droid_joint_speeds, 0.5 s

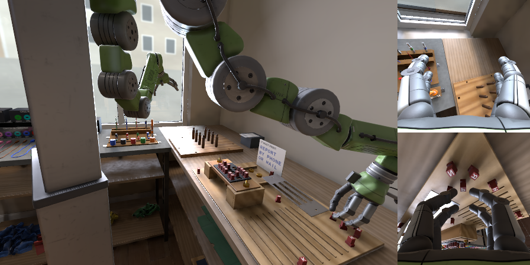R joints 35 33 30 19 147 123 -104, 499 -437 57, -15 31 -94, -90 -45 0, 21, tips 18 -19 147, 18 18 147, -18 19 146, -18 -18 146. L joints 42 0 43 98 146 108 -106, 499 571 352, 59 52 -62, 78 -57 26, 126, tips 18 74 147, 18 -74 147, -18 -74 147, -18 74 147. Torso joints 756. Base. Camera -149 -495 425, 64 72 -27, 75 -66 5

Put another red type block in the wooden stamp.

[0.00, 0.02, -0.07, 0.01, 0.03, -0.06, 0.02, 0.89, 0.000, 0.009, 0.000, 0.000, -0.011, 0.000, 0.000, -0.007, 0.000, 0.000, 0.006, 0.000, 0.00, 0.00, 0.00, 0.00, 0.00, 0.00, 0.00, 0.00, 0.000, 0.000, 0.000, 0.000, 0.000, 0.000, 0.000, 0.000, 0.000, 0.000, 0.000, 0.000, 0.000, 0.000, 0.000, 0.000]
